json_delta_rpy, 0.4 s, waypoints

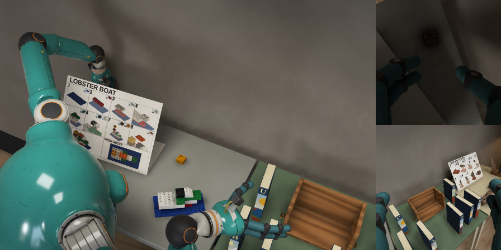R 427 -381 536, 98 7 -21, 6 -100 -4, 126, tips 0 -75 146, 12 74 147, -12 74 147. L 326 670 118, 13 12 -98, 96 24 16, 46, tips 0 32 145, 12 -31 147, -12 -31 146. Base. Camera -76 -911 1439, 34 65 -68, 91 -41 6

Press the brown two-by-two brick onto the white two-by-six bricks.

{"right": {"position": {"x": 0.1, "y": 0.0, "z": 0.0}}, "left": {"position": {"x": -25.8, "y": 24.2, "z": -54.0}, "rotation": {"roll": -2.6, "pitch": 3.6, "yaw": 15.5}, "grip": 0.37, "thumb": {"thumb_x": 0.0, "thumb_y": 0.6, "thumb_z": 0.3}, "index": {"index_x": 0.0, "index_y": 0.6, "index_z": 0.0}, "middle": {"middle_x": 0.0, "middle_y": -0.2, "middle_z": 0.0}}, "base": {"forward": 0.1, "left": -0.1, "turn_left": 0.0}}
